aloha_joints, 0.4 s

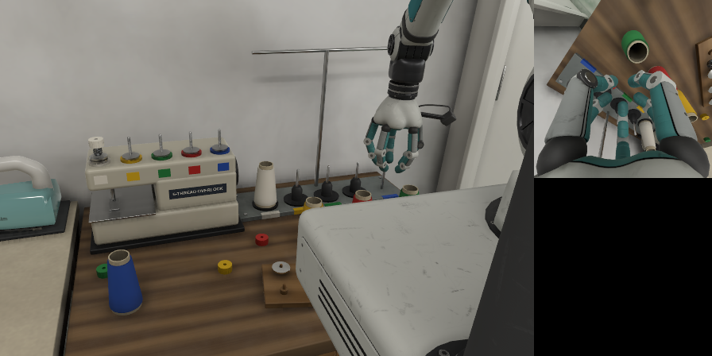R joints 18 43 94 0 42 -102, 607 -174 145, 1 0 -100, 11 99 0, 36, tips 0 -26 146, 24 -8 147, 15 21 146, -15 21 147, -25 -8 147. Torso joints 748. Base. Camera -156 340 524, 86 -26 -44, -28 -96 2
[0.311, 0.747, 1.649, 0.005, 0.738, -1.774, 0.23, 0.000, -0.026, 0.146, 0.024, -0.008, 0.147, 0.015, 0.021, 0.146, -0.015, 0.021, 0.147, -0.025, -0.008, 0.147, 0.748, 0.000, 0.000, 0.000]

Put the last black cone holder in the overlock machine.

[0.405, 0.594, 1.975, 0.003, 0.571, -1.867, 0.23, 0.000, -0.026, 0.146, 0.024, -0.008, 0.147, 0.015, 0.021, 0.147, -0.015, 0.021, 0.146, -0.026, -0.008, 0.146, 0.748, 0.000, 0.000, 0.000]
